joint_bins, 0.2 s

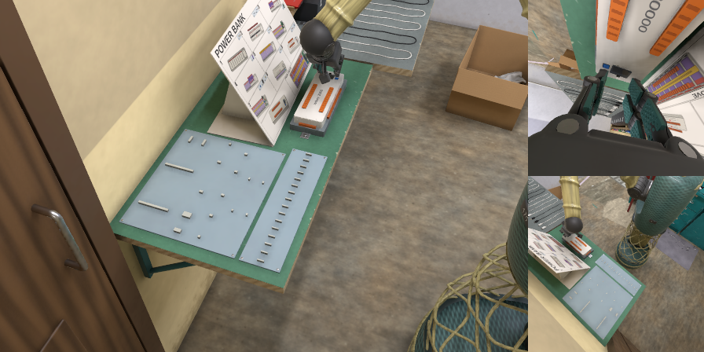R joints 151 37 5 116 -80 -77 -33, 597 -536 77, -18 -61 -77, 96 -27 0, 37. Torso joints 520. Camera 650 665 926, 8 -67 -74, -100 -9 -3

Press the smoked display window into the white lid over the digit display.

137 140 128 128 132 132 119 0 128
